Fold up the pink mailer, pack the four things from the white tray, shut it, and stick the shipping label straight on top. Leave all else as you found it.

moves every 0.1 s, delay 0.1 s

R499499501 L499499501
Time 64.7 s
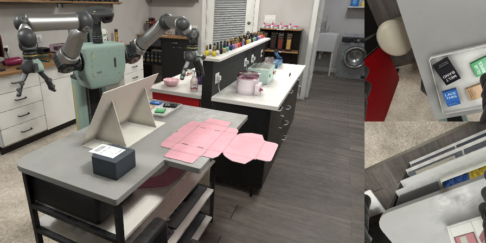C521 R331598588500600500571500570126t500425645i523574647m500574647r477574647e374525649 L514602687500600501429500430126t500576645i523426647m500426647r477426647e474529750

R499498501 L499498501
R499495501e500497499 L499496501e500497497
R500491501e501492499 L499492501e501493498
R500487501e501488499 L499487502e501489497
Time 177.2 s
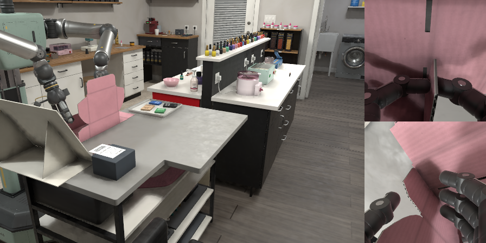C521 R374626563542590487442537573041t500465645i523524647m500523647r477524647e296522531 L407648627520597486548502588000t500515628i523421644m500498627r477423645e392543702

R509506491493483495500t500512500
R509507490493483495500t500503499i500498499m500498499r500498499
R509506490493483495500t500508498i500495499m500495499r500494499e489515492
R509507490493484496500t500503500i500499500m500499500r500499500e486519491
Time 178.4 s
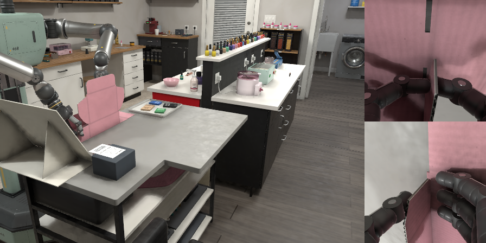C521 R380642563551586495422549540027t500476645i523521646m500521647r477521646e294538528 L407648626520597486548503588000t500515628i523421644m500498627r477423645e392542702

R486496530510498510500
R494495533512498512500
R505497534509498509500t500501500
R514498532504499504500e528499517
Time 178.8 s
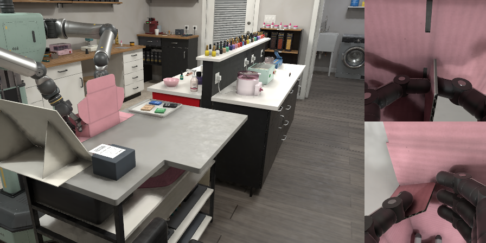C521 R378640576540591508416533544027t500476645i523521646m500521647r477521646e298536531 L407648626520597486548503588000t500515628i523421644m500498627r477423645e392542702

R522499526501499502500e530499520
R528499518t500501500e528502520
R519500509e515502512
R507500503
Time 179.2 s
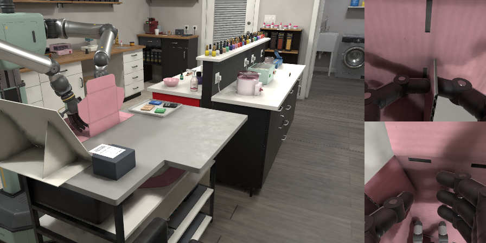C521 R387640584538592509415531543025t500478645i523521646m500521647r477521646e309536538 L407648626520597486548502588000t500515628i523420644m500498627r477423645e392542702

Rt500500501
Rt500499501
hold
hold
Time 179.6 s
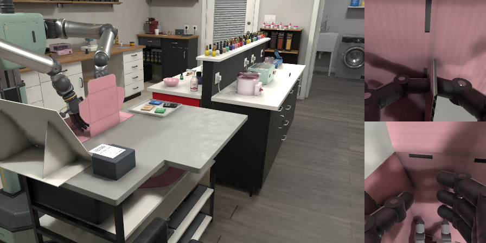C521 R388640584538592509415531543025t500478645i523521646m500521647r477521646e309536538 L407648626521597486548502588000t500515628i523420644m500498627r477423645e392543702

Rt500499500
R495500498t500496500i500503500m500503500r500503500
R486500495500499500500t500491500i500506500m500507500r500506500
R481499490t500487499i500509500m500510500r500509500
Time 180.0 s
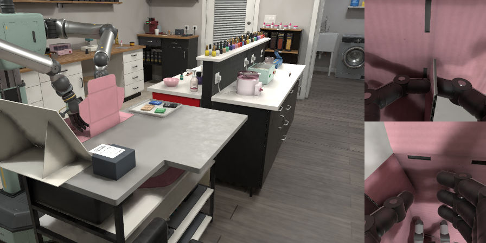C521 R385641583538592509415531543030t500475645i523523646m500523647r477523646e307536536 L407648627521597486548502588000t500515628i523420644m500498627r477423645e392543702

R482499487t500483499i500511500m500511500r500511500
R486500483t500481498i500512500m500512500r500512500
R490500480499499499500t500480498i500512500m500511500r500512500
R492495482497500497500t500492500
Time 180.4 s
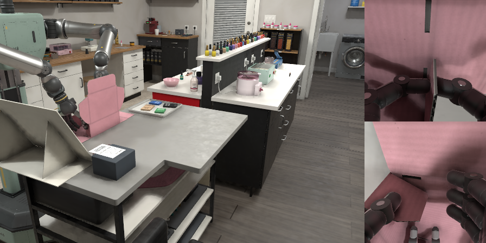C521 R379640576539592509415532542062t500457644i523536647m500536647r477536646e299536531 L407648626521597486548502588000t500515628i523420644m500498627r477423645e392543702

R494484487497501497500t500500501
R496472494497500497500i500502500r500502500e490482496
R496460499t500504501
R487465506499503502500
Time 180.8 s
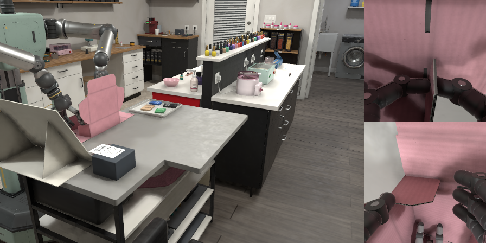C521 R376629572543590506417537541067t500456645i523541647m500540647r477541646e293529528 L407648626520597486548502588000t500515628i523420644m500498627r477423645e392543702

R472482514499509507500
R461497520499513510500
R457503522499514511500e516491510
R455505522499514512500e519492512
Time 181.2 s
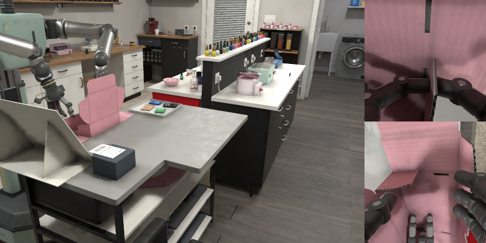C521 R361625580532595499421528554065t500457645i523541647m500540647r477541646e295524531 L407648626520597486548502588000t500515628i523420644m500498627r477423645e392543702

R455505522499514512500e521494514
R461508519499513510500e521499514
R470515515499510508500
R482523509499506505500
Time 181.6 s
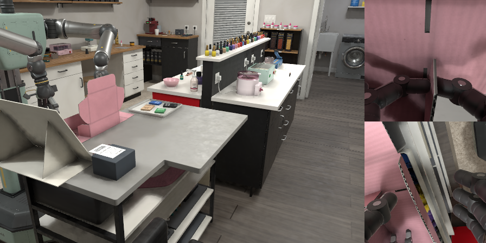C521 R344631588517598492429518569065t500457645i523541647m500540647r477541646e303523536 L407648626521597486548502588000t500515628i523420644m500498627r477423645e392543702

R493530504500502503500
R503527498
R509519493
R516507491
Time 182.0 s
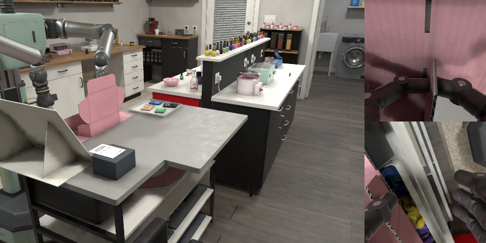C521 R345640587515599492430516569065t500458645i523541647m500540647r477541646e306531537 L407648626520597486548502588000t500515628i523420644m500498627r477423645e392543702

R525496493
R530491499e511492510
R531491508
R526494518
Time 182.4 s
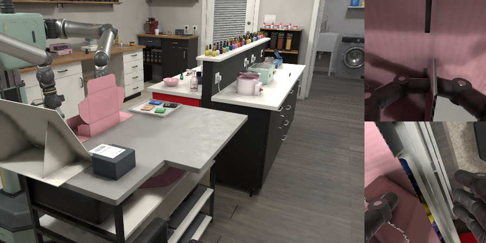C521 R356638586515599493430516569065t500458645i523541647m500540647r477541646e310529540 L407648626520597486548503588000t500515628i523420644m500498627r477423645e392543702

R520496526
R511500531
R501504533t500499499
R496505526
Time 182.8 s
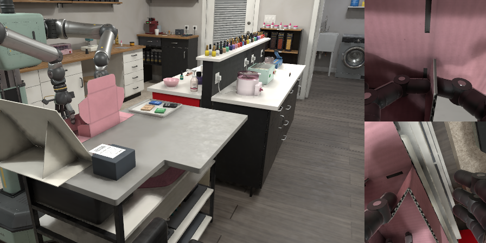C521 R362638599515599493430516569066t500457645i523541647m500540647r477541646e320531549 L407648627520597486548502588000t500515628i523420644m500498627r477423645e392543702

R497503512
hold
R499500500
Rt500501500
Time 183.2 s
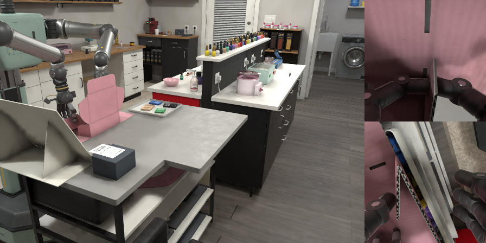C521 R361639602516598492430516569066t500456644i523541647m500540647r477541646e321531551 L407648627520597486548502588000t500515628i523420643m500498627r477423645e392543702

hold
Rt500501501
R500498495
R502496486t500502501
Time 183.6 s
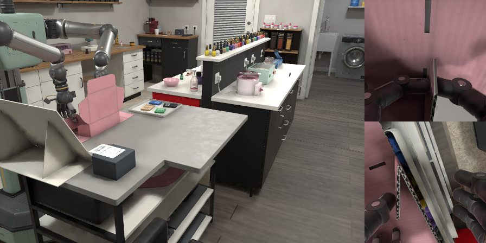C521 R361638601516598492430516569066t500456645i523541647m500540647r477541646e321531551 L407648627520597486548502588000t500515628i523420643m500498627r477423645e392543702

R502495480
R500496478e488492488
R496497478e486494486
R491499480
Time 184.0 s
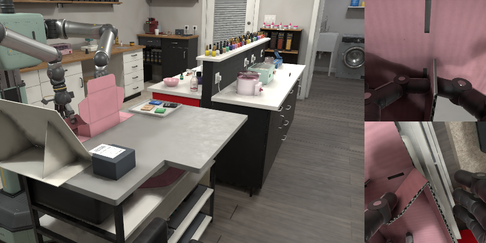C521 R361637592516598493430516569065t500458645i523541647m500540647r477541646e315529545 L407648627520597486548502588000t500515628i523420643m500498627r477423645e392543702

R492501482t500499500
R499503483
R507502485
R511500490
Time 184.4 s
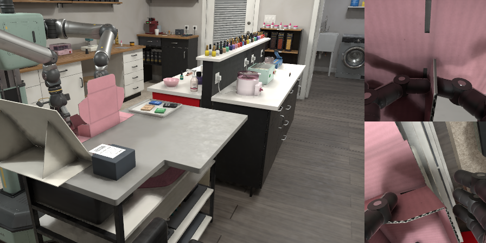C521 R361638584515599493430516569065t500457645i523541647m500540647r477541646e311529540 L407648627520597486548502588000t500515628i523420643m500498627r477423645e392543702

R513497493
R512495495
R508495497
R502498500r500498500
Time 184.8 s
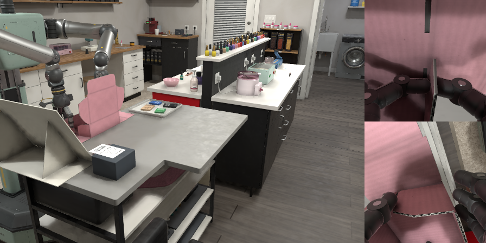C521 R365636582515599493430516569065t500457645i523541647m500540647r477543647e311529541 L407648627520597486548502588000t500515628i523420643m500498627r477423645e392543702

R497494501
R495484502r500497500
R495473502
R497464502e493477499
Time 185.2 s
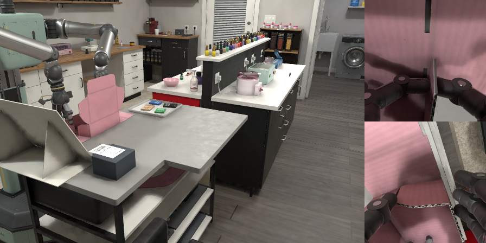C521 R363628583516598493430516569065t500457645i523541647m500540647r477541647e309525540 L407648627520597486548502588000t500515628i523420643m500498627r477423645e392543702

R498468501e494479500
R499484500r500500501e498488502
Rr500501500e501498502
R500500500
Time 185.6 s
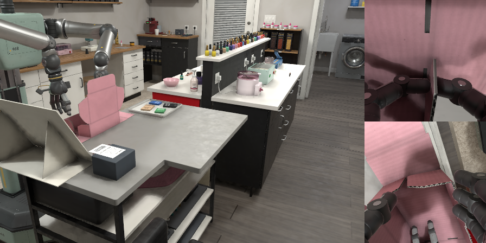C521 R363622583516598493430516569065t500457645i523541647m500540647r477541647e308519540 L407648627520597486548502588000t500515628i523420643m500498627r477423645e392543702

hold
R501500500500504500500t500503500i500497500m500497500r500497500 L497507503
R504500499501512501500t500504500i500498500m500498500r500498500 L495507504
R506500499502517501500t500501500i500499500m500499500r500499500 L493507505
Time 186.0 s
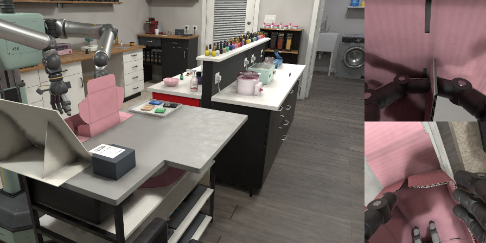C521 R364622582514599492436515575063t500459645i523539647m500539647r477540647e308519541 L407648627521597486548503588000t500515628i523420643m500498627r477423645e393543702

R506500499502518501500t500502500i500499500m500499500r500499500 L491507506
R505501499502518501500t500507499i500496500m500496500r500496500 L492507506
R505500499502519501500t500501500i500499500m500499500r500499500
R506500499502519501500i500499500r500499500
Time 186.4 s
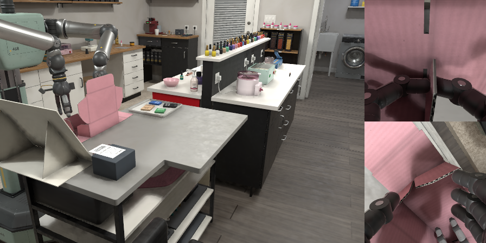C521 R367622582510599492462511592057t500462645i523537647m500537647r477538647e311521542 L405648627521597486548502588000t500515628i523419643m500498627r477423645e393543703

R506501498502518502500t500498500 L496506503
R506501498503518502500
R506500498503518501500
R506500499502519501500e505502504
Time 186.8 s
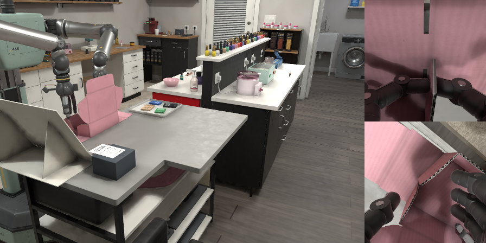C521 R370623581506600494488506599059t500461645i523537647m500537647r477538647e312524543 L405648627521597486548502588000t500515628i523419643m500499627r477423645e393543703

R506500499502519501500e507495508
R506500499502518501500e506495507
R506500498502518501500e505499505
R506500498502518501500
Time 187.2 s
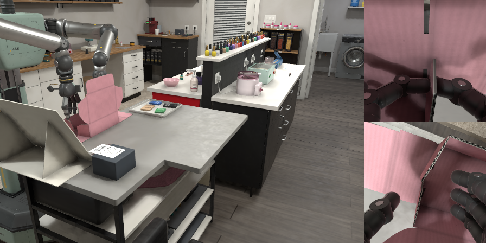C521 R372623580503600496512504599059t500461645i523537647m500537647r477538647e314522545 L405648628521597486548502588000t500515628i523419643m500499627r477423645e393543703

R505500498502518501500
R505501498503518501500
R506501498503518501500
R504500498502514501500
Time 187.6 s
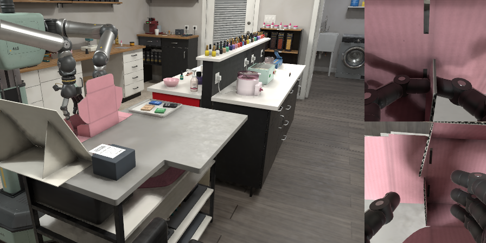C521 R375624579501600499539500592059t500461645i523537647m500537647r477538647e315525545 L405648628521597486548502588000t500515628i523419643m500499627r477423645e393543703

R502499500500507501500
hold
hold
hold
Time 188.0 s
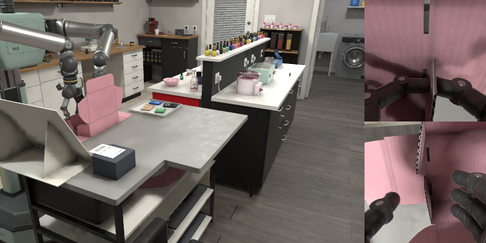C521 R375623579500600499545501589059t500461645i523537647m500537647r477538647e316526546 L405648628521597486548502588000t500515628i523419643m500499627r477423645e393543703

Rt500484500i500492501m500491501r500491501
Ri500487498m500487498r500487498
Ri500487498m500487498r500487498
Rt500489499i500487497m500487497r500487497
Rt500492500i500488497m500488497r500488497
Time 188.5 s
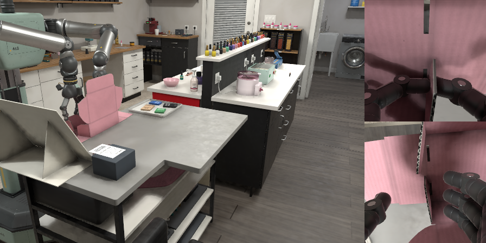C521 R375623579500600499544501590061t500446645i523524645m500524645r477524645e316526546 L405648628521597486548502588000t500515628i523419643m500499627r477423645e393543703

Rt500494500i500488496m500488496r500488496
Ri500488496m500488496r500488496
Ri500488495m500488495r500488495
Ri500489495m500489495r500489495
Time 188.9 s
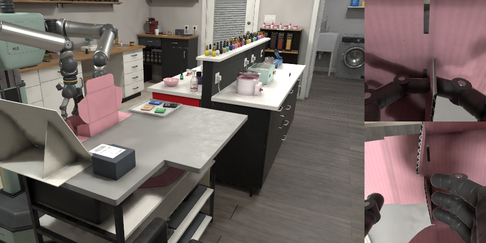C521 R375623579500600499544501590052t500440645i523510640m500510641r477510641e316526546 L405648628521597486548502588000t500515628i523419643m500499627r477423645e393543703

Ri500489494m500489494r500489494
Ri500489494m500489494r500489494
Ri500490494m500490494r500490494
R498502501i500490493m500490493r500490493
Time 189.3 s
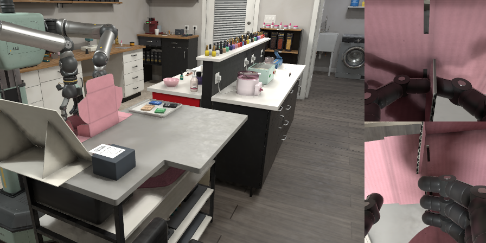C521 R375623579500600499544501590041t500440645i523499634m500499635r477499635e316526546 L405648628521597486548502588000t500515628i523419643m500499627r477423645e393543703

R494511502i500491493m500491493r500491493
R490520503501499500500i500491492m500491492r500491492
R491522502501498500500i500492493m500492493r500492493
R493518501i500494494m500495494r500494494
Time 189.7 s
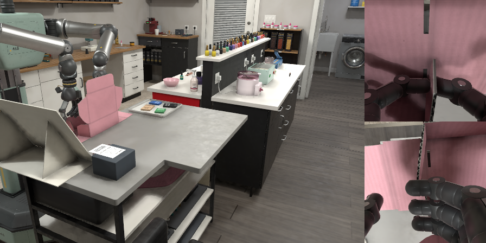C521 R373631580500600500543500590029t500440645i523487625m500487625r477487625e315530545 L405648628521597486548502588000t500515628i523419643m500499627r477423645e393543703

R496513502i500496495m500497495r500496495
R499509501i500498496m500498496r500498496
R502507500
R503506499
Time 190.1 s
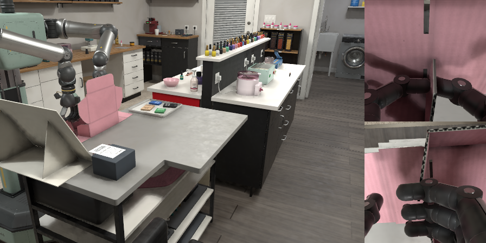C521 R372635580500600500543500590026t500440645i523483620m500484620r477483620e316533545 L405648628521597486548502588000t500515628i523419643m500499627r477423645e393543703

R504506498
R505506498i500502502
R505506498t500500499i500504505e505501505
R505506498i500506508
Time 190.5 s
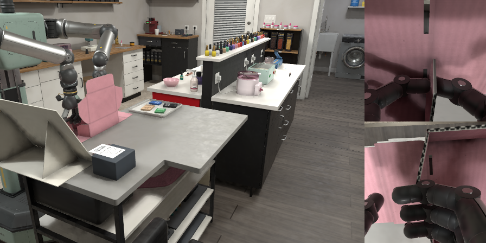C521 R375637579499600500543500590024t500441645i523481616m500483620r477483620e317533546 L405648628521597486548502588000t500515628i523419643m500499627r477423645e393543703

R505506498t500502499i500508508
R504507498t500503499i500508508
R504508497i500508508
R504509497t500503499r500502502
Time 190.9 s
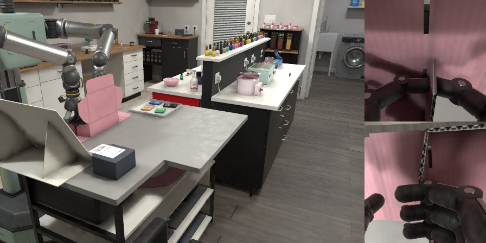C521 R377638577500600500543500590022t500443644i523484619m500483620r477481617e319534548 L405648628521597486548502588000t500515628i523419643m500499627r477423645e393543702

R503508499t500503500i500504506r500506507 Lt500489495m500516489
Ri500502504r500508508
R500507500t500503499i500499502
Ri500497500
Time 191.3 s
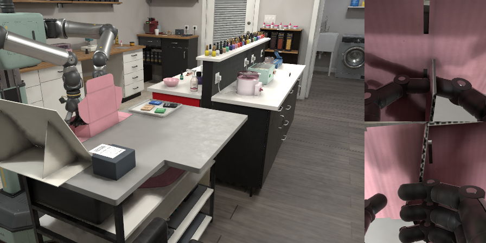C521 R378639577500600500543500590019t500446643i523485621m500483620r477480614e319534548 L405648628521597486548502588000t500514628i523419643m500498627r477423645e392543702

hold
hold
Rt500501500i500501498r500504506
Ri500503499r500505507
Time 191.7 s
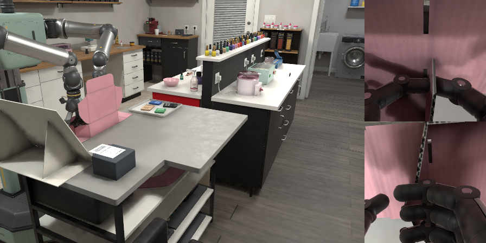C521 R378639577501600500543500590017t500448642i523482619m500483620r477480612e319534548 L405648628521597486548502588000t500514628i523419643m500498627r477423645e393543702

Ri500505500r500507508
R498502500i500505501
R496497501i500504502
R496493501500499501500i500502503r500507508
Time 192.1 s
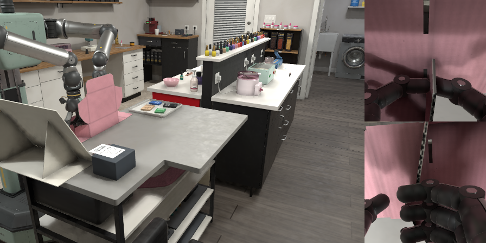C521 R378638577500600500543500590017t500449642i523486619m500483620r477484617e319534548 L405648628521597486548502588000t500514628i523419643m500498627r477423645e393543703

R496490500i500498502r500506507
R497492500i500497501r500501504
R498496500i500497499r500497500
Rr500496498
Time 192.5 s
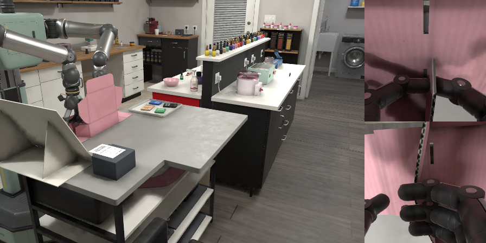C521 R377636577500600500542501591017t500449642i523484620m500483620r477486622e318532547 L405648628521597486548502588000t500514628i523419643m500498627r477423645e393543703

Rr500496497
Ri500499499
R500501499
R501503497
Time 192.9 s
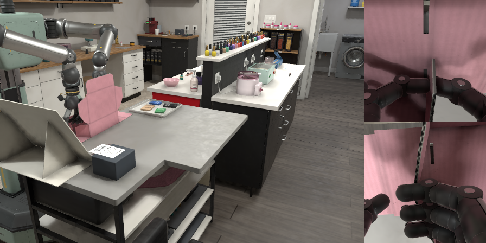C521 R377636577500600500542501591017t500449642i523483620m500483620r477483620e318532547 L405648628521597486548502588000t500514628i523419643m500498627r477423645e393543703

R501505497
R500506499
R500507500
R500507501
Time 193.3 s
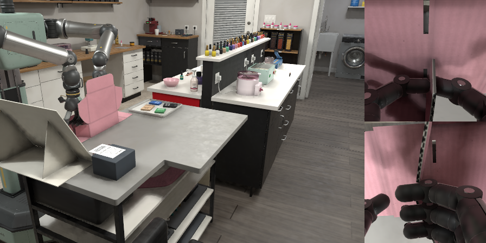C521 R378638576500600499542501591017t500449642i523483620m500483620r477481616e318534547 L405648628521597486548502588000t500514628i523419643m500498627r477423645e393543703

R500508502r500502503
R499508503r500506507
R499509503r500508509
R499510504r500508509
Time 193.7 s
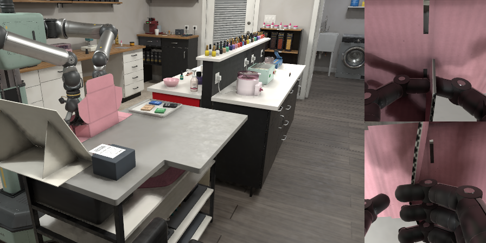C521 R378639577501600499542501591017t500449642i523483619m500483620r477478612e319535548 L405648628521597486548502588000t500514628i523419643m500498627r477423645e393543702

R499510503501500501500r500508509
Rr500507509
Rr500507509
Rr500507509
Ri500501500r500507509
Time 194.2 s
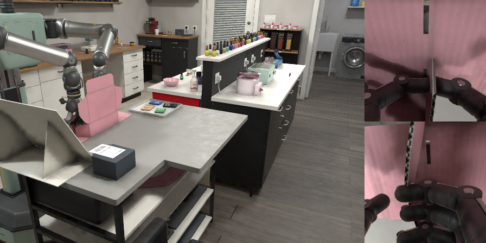C521 R378639578501600499542500591017t500449642i523483619m500483620r477478608e319535548 L405648628521597486548502588000t500514628i523419643m500498627r477423645e393543702

R498503499r500507509
R498496499r500507509
R498489498r500507509
R498484498r500507508
R494484499i500499500r500501504
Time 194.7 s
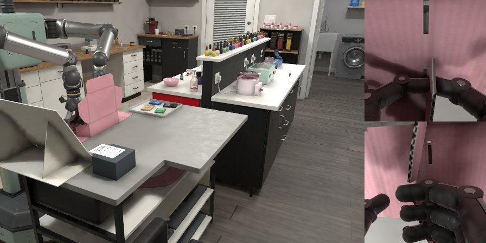C521 R378636577500600500542500591017t500449642i523484619m500483620r477485617e318533547 L405648628521597487548502588000t500514628i523419643m500498627r477423645e393543703

R489488502r500498502
R485494504e493494493
R482497505e494495495
R485499504
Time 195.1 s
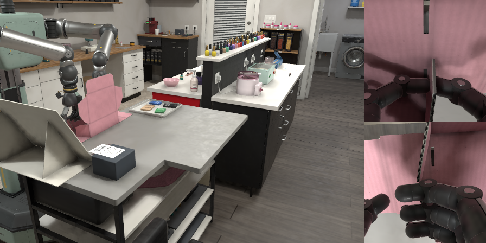C521 R372632578500600500542500591017t500449642i523483619m500483620r477484620e315530544 L405648628521597486548502588000t500514628i523419643m500498627r477423645e393543703

hold
R499499501
hold
R500500501
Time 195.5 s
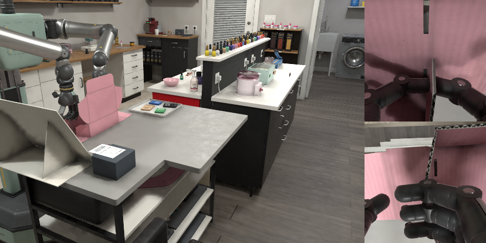C521 R371632579500600500542500591017t500449642i523483619m500483620r477484619e314530543 L405648628521597486548502588000t500514628i523419643m500498627r477423645e393543703

hold
R499502501
R499506501
R500509501
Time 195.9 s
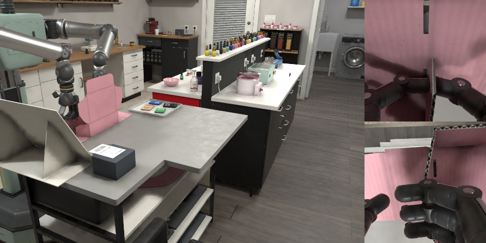C521 R370634579500600500542500591017t500449642i523483619m500483620r477484619e314531544 L405648628521597486548502588000t500514628i523419643m500498627r477423645e393543703

R503508499
R505506498
R506505498i500501501
R506506498i500503503
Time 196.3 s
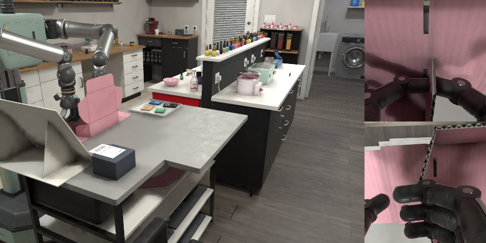C521 R373636578500600500542500591017t500449642i523481617m500483620r477484619e316532545 L405648628521597486548502588000t500514628i523419643m500498627r477423645e393543703

R505506497i500505505
R505507497i500507507
R504508498i500508508
R502510499i500508508 Lt500490495m500517488
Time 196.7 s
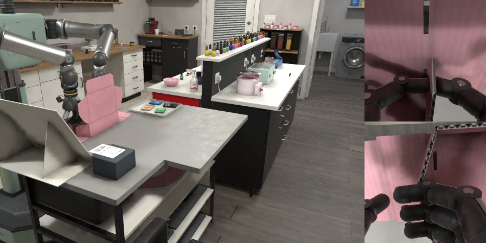C521 R376638576500600500542500591017t500449642i523483618m500483620r477483619e317534546 L405648628521597486548502588000t500514628i523419643m500498627r477423645e393543703

R500511501
R499513502
Rr500504506
Ri500507507r500508508 L498507502
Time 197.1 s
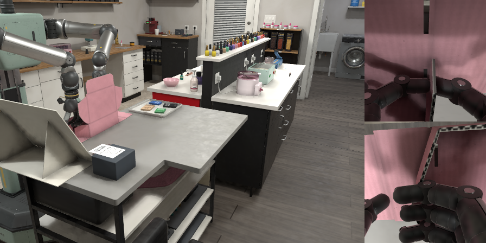C521 R376639576500600500542500591017t500449642i523482616m500483620r477479613e318535547 L405648628521597486548502588000t500514628i523419643m500499627r477423645e393543703

Rr500507509
hold
Rr500508509
L498506502t500493496i500502501m500512492
L498503502t500498499i500501500m500503498
L498501502t500501500i500501500m500500501
Li500501500m500499500
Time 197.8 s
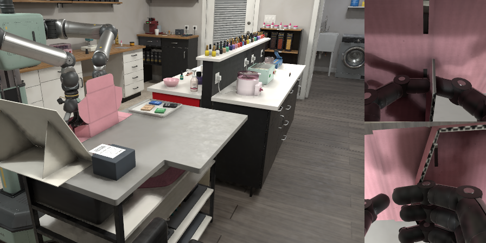C521 R376639576500600500542500591017t500449642i523482615m500483620r477479613e318535546 L405648628521597487548501588000t500515628i523418642m500498628r477423645e393543702

Lt500501500i500501501
Lt500501500i500501501m500499500
Lt500504500m500496500
Lt500508500i500492496m500487501r500490495
